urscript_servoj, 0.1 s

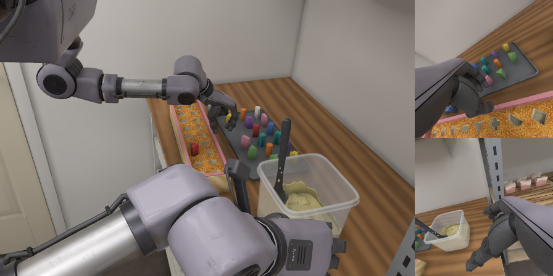R joints -22 40 135 50 -50 50, 393 -232 297, 4 73 -68, 99 -12 -7, 96, tips 15 -12 123, 26 105 124, 5 106 125, -16 106 122, -40 102 103. L joints -24 3 113 -17 -56 33, 342 328 114, 1 1 -100, -90 -43 -1, 31, tips 15 -23 124, 23 -70 126, 5 -69 125, -11 -40 66, -27 -38 60. Torso joints 754. Base. Camera 255 -588 698, 4 83 -56, 100 -3 3
servoj([-0.3887, 0.7023, 2.3492, 0.8683, -0.8749, 0.8703]) # right
rq_move(0) # right
set_thumb([0.015, -0.012, 0.123]) # right
set_index([0.026, 0.105, 0.124]) # right
set_middle([0.005, 0.106, 0.125]) # right
set_ring([-0.016, 0.106, 0.122]) # right
set_little([-0.040, 0.102, 0.103]) # right
servoj([-0.4144, 0.0534, 1.9779, -0.2895, -0.9853, 0.5743]) # left
rq_move(172) # left
set_thumb([0.015, -0.023, 0.124]) # left
set_index([0.023, -0.070, 0.126]) # left
set_middle([0.005, -0.069, 0.125]) # left
set_ring([-0.011, -0.040, 0.066]) # left
set_little([-0.027, -0.038, 0.060]) # left
set_torso([0.754])
set_base([0.000, 0.000, 0.0000])

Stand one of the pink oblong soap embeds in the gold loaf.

servoj([-0.3880, 0.7027, 2.3488, 0.8699, -0.8756, 0.8698]) # right
servoj([-0.2141, 0.0880, 1.8016, -0.3590, -1.0950, 0.7832]) # left
rq_move(173) # left
set_thumb([0.015, -0.024, 0.124]) # left
set_index([0.023, -0.069, 0.126]) # left
set_base([0.000, 0.000, 0.0002])
